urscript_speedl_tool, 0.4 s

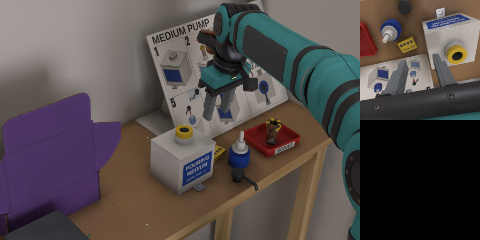R 116 674 1088, -11 99 11, -73 -1 -68, 44. Camera 1639, 3 54 84, 100 -5 0

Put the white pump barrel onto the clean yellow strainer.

speedl(in_tool([0.053, -0.118, 0.108, 0.00, 0.24, 0.00]), a=5)
rq_move(152)
